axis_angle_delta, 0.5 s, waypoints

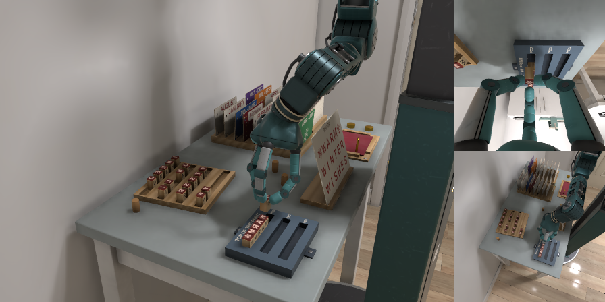R 98 298 76, -6 43 -90, -93 31 21, 16, tips 0 -17 152, 15 8 152, -12 7 151. Base. Camera -238 854 472, 55 -72 -43, -80 -60 -1

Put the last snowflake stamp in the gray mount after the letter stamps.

position: -0.3 0.1 -0.7; rotation: 0.21 0.95 0.25 0.5; gripper: 1.2; thumb: 0.0 0.2 -0.1; index: -0.2 -0.1 -0.1; middle: 0.0 0.0 0.0
base: 0.0 0.0 0.0
